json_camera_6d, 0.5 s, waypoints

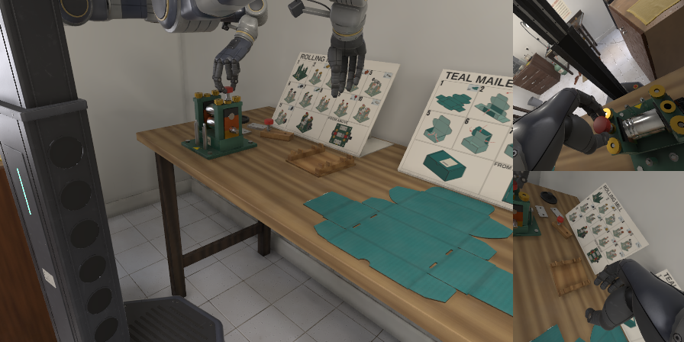R 183 -190 827, 0 91 41, 27 -39 88, 44, tips 15 17 124, 22 76 126, 4 76 126, -13 76 121, -27 78 109. L -86 -248 1064, 0 91 41, 66 -30 69, 24, tips 14 -27 124, 24 -66 125, 7 -67 126, -10 -43 56, -22 -42 51. Base. Camera 411, 0 -91 -41
{"right": {"position": [0.183, -0.190, 0.827], "rotation": [-0.962, -0.113, 0.247, 0.271, -0.394, 0.878], "gripper": 0.044, "thumb": [0.015, 0.017, 0.124], "index": [0.022, 0.076, 0.126], "middle": [0.004, 0.076, 0.126], "ring": [-0.013, 0.076, 0.121], "little": [-0.027, 0.078, 0.109]}, "left": {"position": [-0.086, -0.248, 1.064], "rotation": [-0.753, -0.268, 0.601, 0.658, -0.304, 0.689], "gripper": 0.024, "thumb": [0.014, -0.027, 0.124], "index": [0.024, -0.066, 0.125], "middle": [0.007, -0.067, 0.126], "ring": [-0.010, -0.043, 0.056], "little": [-0.022, -0.042, 0.051]}, "base": [0.000, 0.000, 0.000]}

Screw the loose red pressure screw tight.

{"right": {"position": [0.183, -0.190, 0.827], "rotation": [-0.962, -0.113, 0.247, 0.271, -0.394, 0.878], "gripper": 0.044, "thumb": [0.015, 0.017, 0.124], "index": [0.021, 0.077, 0.126], "middle": [0.004, 0.076, 0.126], "ring": [-0.013, 0.076, 0.121], "little": [-0.027, 0.078, 0.109]}, "left": {"position": [-0.086, -0.248, 1.064], "rotation": [-0.753, -0.275, 0.598, 0.658, -0.308, 0.687], "gripper": 0.009, "thumb": [0.014, -0.039, 0.121], "index": [0.023, -0.060, 0.123], "middle": [0.007, -0.061, 0.123], "ring": [-0.010, -0.044, 0.055], "little": [-0.021, -0.042, 0.051]}, "base": [0.000, 0.000, 0.000]}
